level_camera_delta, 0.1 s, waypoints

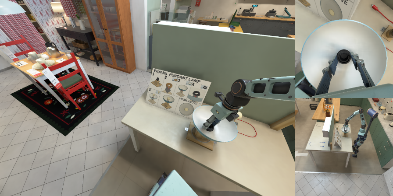R 361 520 273, 0 100 2, 95 0 32, 50. Base. Head 48 47. Camera 670, 0 73 68, 100 0 0

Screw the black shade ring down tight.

R498500499499575502488 B500500500 E500500
